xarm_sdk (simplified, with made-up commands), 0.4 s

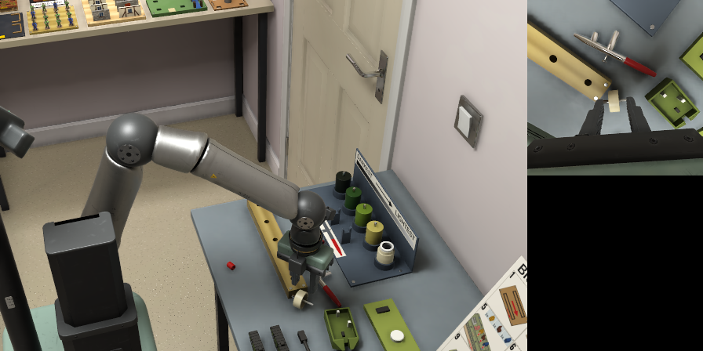R -100 -441 67, 4 -4 -100, -75 -66 0, 33. Base. Camera -1084 -27 1241, 74 -24 -63, -30 -95 1
arm.set_servo_cartesian([-100.0, -440.9, 66.8, 179.9, -3.2, -48.3])
arm.set_gripper_position(258)
base.move(0.0, 0.0, 0.0)

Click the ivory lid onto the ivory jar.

arm.set_servo_cartesian([-105.1, -431.9, 64.2, 180.0, 0.0, -46.9])
base.move(-0.2, 0.0, 0.0)
